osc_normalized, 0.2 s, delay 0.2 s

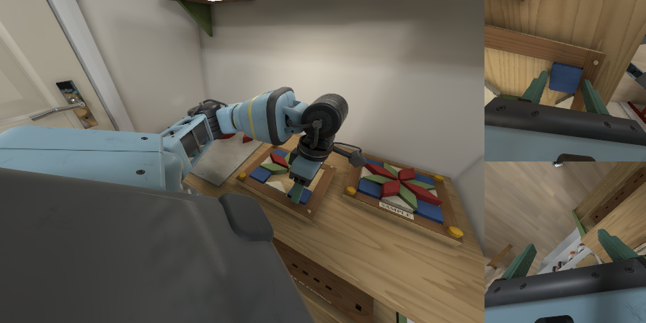R 412 -132 1062, 0 0 -100, 0 100 0, 110. L 438 299 864, 0 -1 -100, -86 -51 0, 60. Base. Head 68 39. Camera 181 80 1202, 29 72 -63, 93 -37 0

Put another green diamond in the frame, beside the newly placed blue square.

[0.000, 0.000, 0.000, 0.000, 0.000, 0.000, -1.00, -0.153, 0.220, 0.041, 0.007, -0.002, 0.091, -0.09, 0.000, 0.000, 0.000, 0.000, 0.000]
